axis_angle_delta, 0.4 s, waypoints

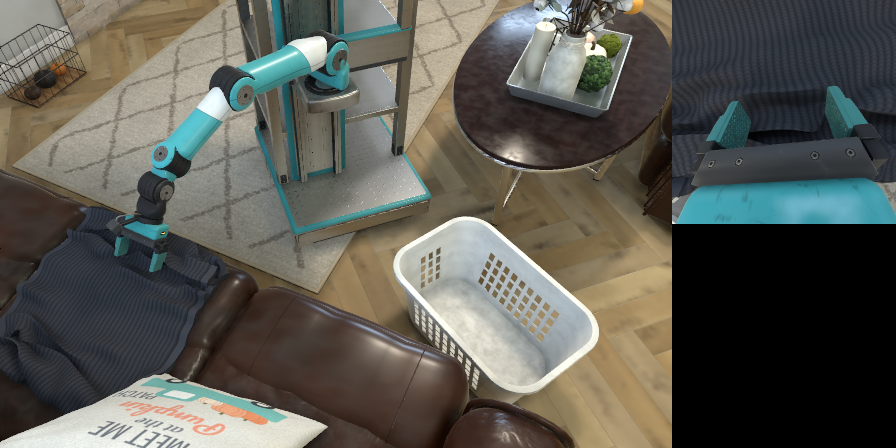R 636 -731 572, 42 -49 -77, -68 -73 9, 94. Camera 1569 -498 1627, -63 19 -76, 32 95 -2

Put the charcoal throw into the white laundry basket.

position: -0.1 0.1 -1.1
